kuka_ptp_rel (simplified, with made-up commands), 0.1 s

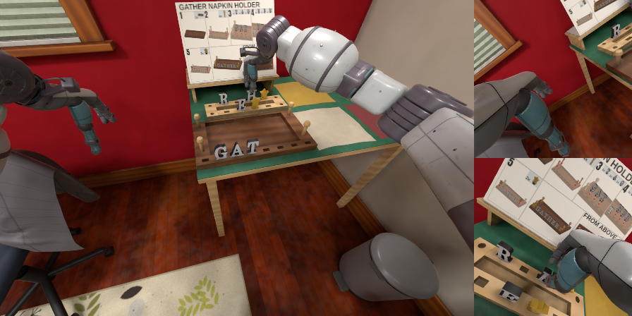R joints 111 40 -65 79 53 -68 36, 984 -251 100, 6 0 -100, 100 2 6, 28, tips 21 34 153, 30 83 155, 6 82 155. L joints 82 49 -27 120 48 -98 40, 731 279 135, 0 0 -100, -100 0 0, 119, tips 22 14 152, 30 -130 154, 6 -130 154. Torso joints 273. Base. Camera 257 -18 459, 65 -15 -75, -23 -97 0

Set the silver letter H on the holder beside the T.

R: PTP_REL {A1 -0.41, A2 -0.02, A3 -0.02, A4 -0.03, A5 -0.27, A6 0.35, A7 0.10}
R: GRIP(28.2)
